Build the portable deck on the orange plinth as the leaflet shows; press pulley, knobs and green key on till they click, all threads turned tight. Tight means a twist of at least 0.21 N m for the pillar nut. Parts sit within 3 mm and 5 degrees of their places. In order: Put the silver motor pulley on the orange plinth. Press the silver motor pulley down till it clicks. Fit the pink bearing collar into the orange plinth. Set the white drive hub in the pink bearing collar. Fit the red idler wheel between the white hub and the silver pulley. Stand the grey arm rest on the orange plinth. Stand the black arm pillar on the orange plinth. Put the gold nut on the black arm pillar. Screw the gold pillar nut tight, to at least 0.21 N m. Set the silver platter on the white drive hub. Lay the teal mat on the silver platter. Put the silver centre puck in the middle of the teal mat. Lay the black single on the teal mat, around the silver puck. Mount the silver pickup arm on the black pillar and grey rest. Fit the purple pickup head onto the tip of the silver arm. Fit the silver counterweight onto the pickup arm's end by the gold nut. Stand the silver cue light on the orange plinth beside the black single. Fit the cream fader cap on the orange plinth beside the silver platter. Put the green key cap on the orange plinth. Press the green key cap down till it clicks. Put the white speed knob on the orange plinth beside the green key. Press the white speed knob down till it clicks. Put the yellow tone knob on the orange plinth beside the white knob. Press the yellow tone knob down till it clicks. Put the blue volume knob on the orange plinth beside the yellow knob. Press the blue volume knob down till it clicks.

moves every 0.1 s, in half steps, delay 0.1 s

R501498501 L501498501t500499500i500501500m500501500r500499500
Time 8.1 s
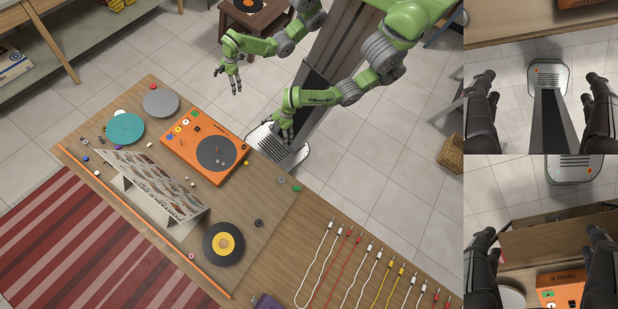C564 R519748474500600500565500424126t518426647i518574647m482574647r482426647e584712505 L577748403500600500434500576126t518574647i518426647m482426647r482574647e646705430

L489498494499502504500t500494500i500506500m500506500r500494500
L469496480494504508500t500488500i500512500m500512500r500488500
L445492467490504516500t500489500i500512500m500512500r500488500
L426488458487506521500t500491500i500511500m500511500r500489500
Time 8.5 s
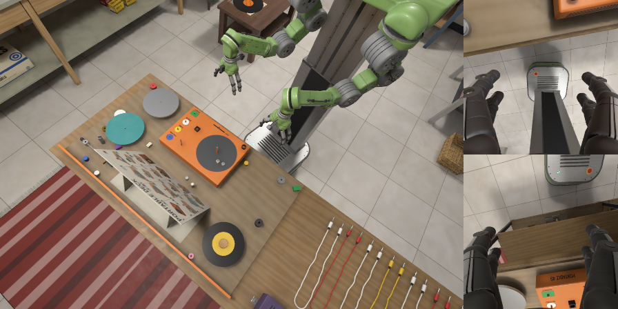C564 R519748474500600500565500424126t518426647i518574647m482574647r482426647e584712505 L572748401496600498436500577114t518565647i518435647m482435647r482565647e645705429

L415486452484508524500t500494500i500511500m500511500r500489500
L407486446483508525500t500495500i500511500m500511500r500489500
R503500500 L404486443482508527500t500495500i500511500m500511500r500489500
L404486443480510528500t500493500i500511500m500511500r500489500
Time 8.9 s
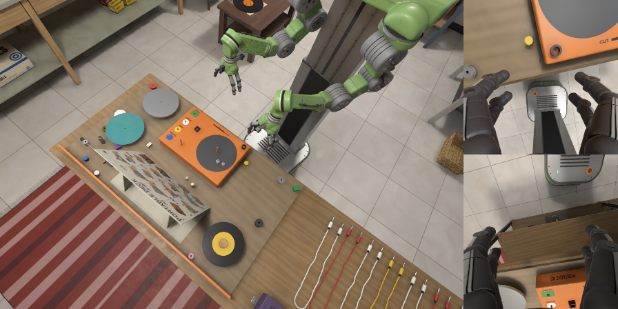C564 R519748474500600500565500424126t518426647i518574647m482574647r482426647e584712505 L554746390481597488440498580093t518557647i518448647m482448647r482552647e635709425

L405486445480510528500t500492500i500511500m500511500r500489500
L405484445480508528500t500491500i500511500m500511500r500489500
L412486449482508527500t500491500i500512500m500512500r500488500
L424488455483506523500t500491500i500512500m500512500r500488500
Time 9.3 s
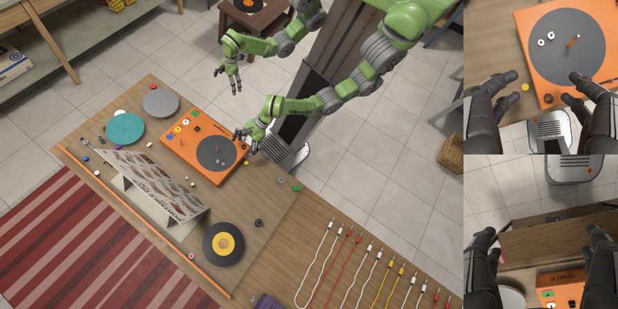C564 R519748474500600500565500424126t518426647i518574647m482574647r482426647e584712505 L533743378463590478446499584071t518547647i518461647m482461647r482539647e625710421

L436490462486506520500t500492500i500512500m500512500r500488500
L448492470489504517500t500490500i500513500m500513500r500487500
L466494480492502511500t500488500i500506500m500506500r500494500
L486496492496502507500t500488500i500506500m500506500r500494500
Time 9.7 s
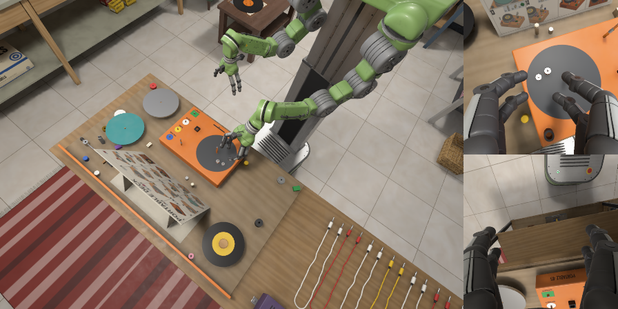C564 R519748474500600500565500424126t518426647i518574647m482574647r482426647e585712505 L519741370452583471449500586042t518534647i518476647m482476647r482524647e618711417

Lt500488500
Lt500492498i500515496m500515496r500485496
Lt500498500i500501500m500501500r500499500
Lt500498500
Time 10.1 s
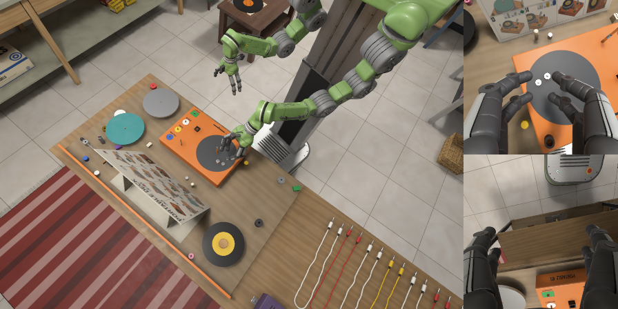C564 R519748474500600500565500424126t518426647i518574647m482574647r482426647e585712505 L519741370450582471449500586023t518522646i518483646m482483646r482517646e618711417

hold
R503498500 L504500501
hold
L504498501
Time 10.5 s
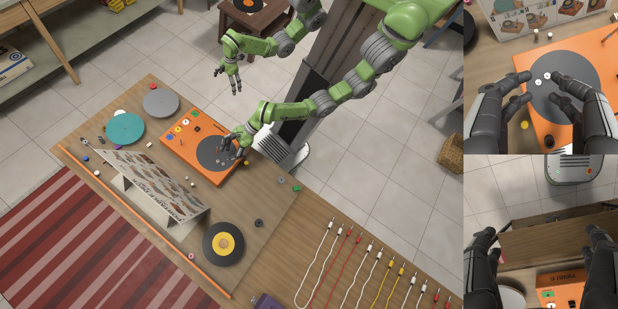C564 R519748474500600500565500424126t518426647i518574647m482574647r482426647e585712505 L519741370450582471449500586026t518521647i518479647m482479647r482521647e618711418

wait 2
R501496501 L501496501
R501486501e500488500 L501486501e500486500
R501472501e500474500 L501472501e500470500
R504464501e500464500 L503462500e500460500
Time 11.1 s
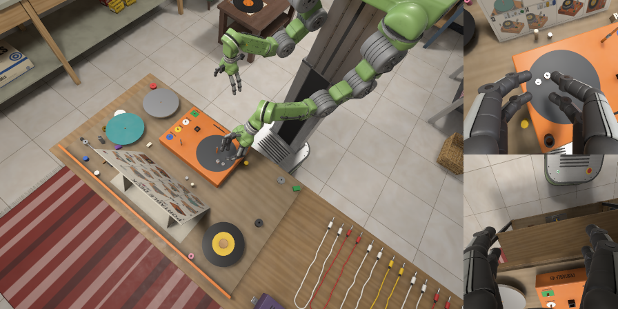C564 R519747474500600500565500424126t518426647i518574647m482574647r482426647e585711505 L519740370450582471449500586026t518521647i518479647m482479647r482521647e618710418

R504468501e500468500 L504466501e500466500
R503480500 L503480500e499480499
hold
hold
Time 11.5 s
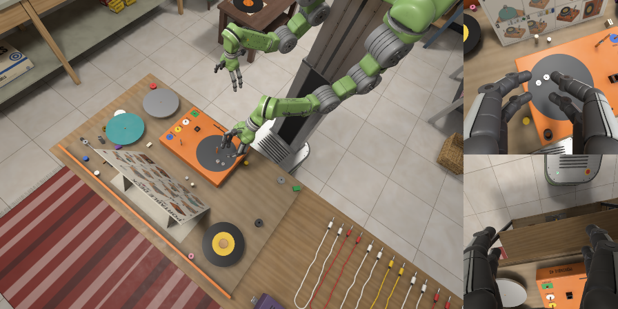C564 R519741474500600500565500424126t518426647i518574647m482574647r482426647e585705505 L519734370450582471449500586026t518521647i518479647m482479647r482521647e619704418

hold
hold
hold
B503497502
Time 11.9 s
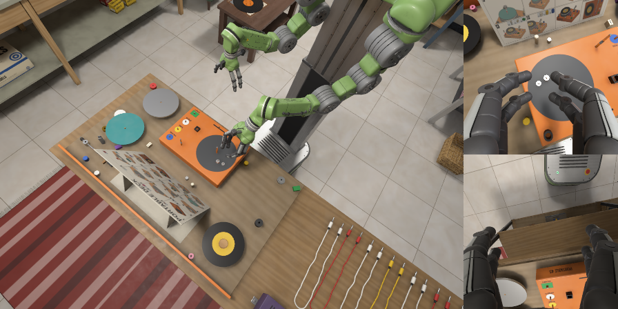C564 R519741474500600500565500424126t518426647i518574647m482574647r482426647e585705505 L519734370450582471449500586026t518521647i518479647m482479647r482521647e618704418

B511490505
B520481510
L493502501 B529472515
B537465519
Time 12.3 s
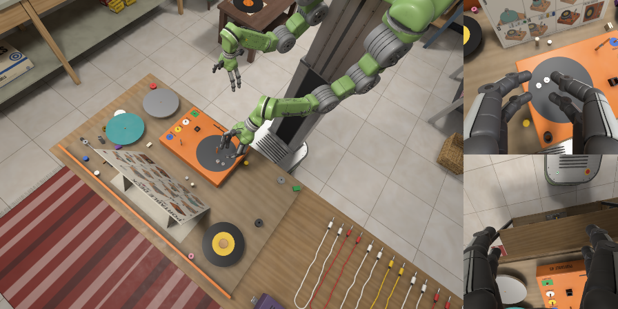C564 R516740472499600500566500425126t518426647i518574647m482574647r482426647e579705505 L517733369450581470448499586026t518521647i518479647m482479647r482521647e614704418

B543460521
B547456523
R500500500 B550454525
B551454525
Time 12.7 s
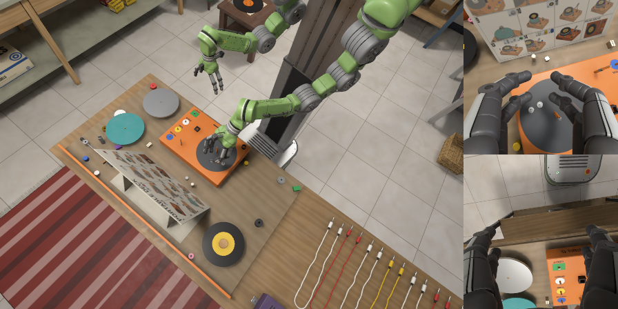C564 R492741466500600500571500429126t518426647i518574647m482574647r482426647e555705502 L499734363453582468443500582026t518521647i518479647m482479647r482521647e595704417

B549456524
B545458523
B540462521
B533468517
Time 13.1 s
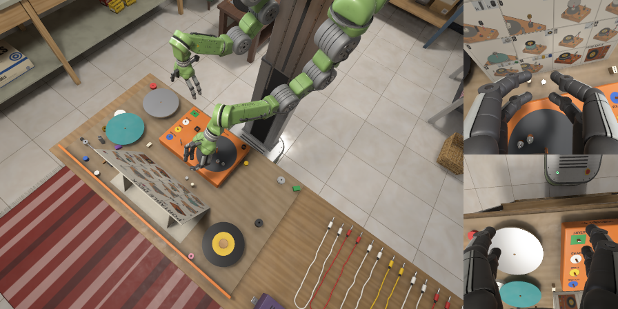C564 R463741456500600500576500435126t518426647i518574647m482574647r482426647e521705496 L478734353455582464437500578026t518521647i518479647m482479647r482521647e568704415

B525476512
B516485508
hold
hold
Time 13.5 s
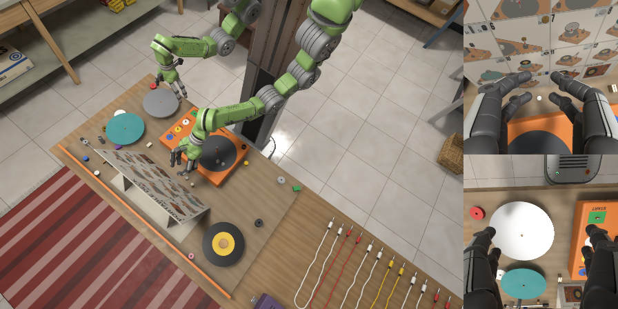C564 R451742451501600500578499437126t518426647i518574647m482574647r482426647e511705494 L470734349457582463435500576026t518521647i518479647m482479647r482521647e560704414

hold
hold
hold
hold
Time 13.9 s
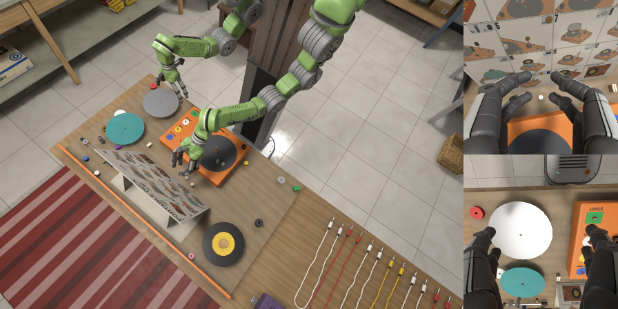C564 R453741451500600500578500437126t518426647i518574647m482574647r482426647e511705494 L472733349456582463435500576026t518521647i518479647m482479647r482521647e560704414

hold
hold
hold
hold
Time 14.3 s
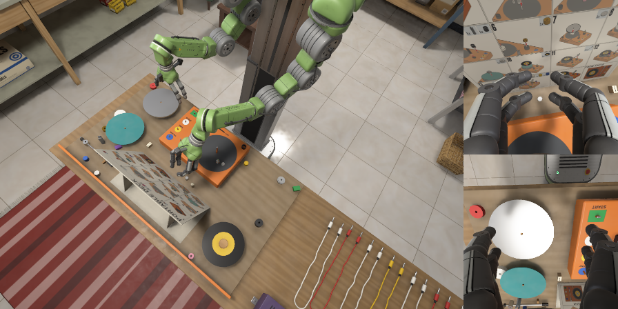C564 R451741451500600500578500437126t518426647i518574647m482574647r482426647e510705494 L470734349457582463435500576026t518521647i518479647m482479647r482521647e560704413

L506518503
L504542504
L506562506
L506568506
